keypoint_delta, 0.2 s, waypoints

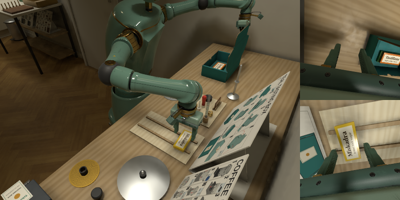R 103 607 520, -1 100 -1, -83 0 55, 63. L 567 533 1225, 4 98 -20, -61 -14 -78, 44. Base. Camera 666, -4 63 77, 100 6 0

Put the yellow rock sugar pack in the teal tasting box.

R500519500501499500500500499 L500500500 B500500500
